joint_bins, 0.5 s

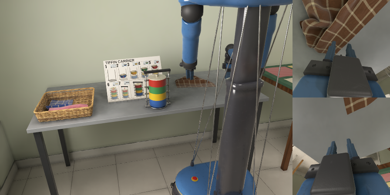R joints 1 -4 112 0 -107 -71, 409 -221 85, 2 1 -100, 94 -34 1, 36. L joints -21 24 73 4 -96 -53, 545 26 71, -1 -7 -100, -96 -28 3, 36. Torso joints 747. Base. Camera -1111 694 715, 89 -17 -42, -20 -98 -4

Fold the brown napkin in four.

105 161 79 127 142 136 97 146 125 127 120 130 38 98 128 128 128 128
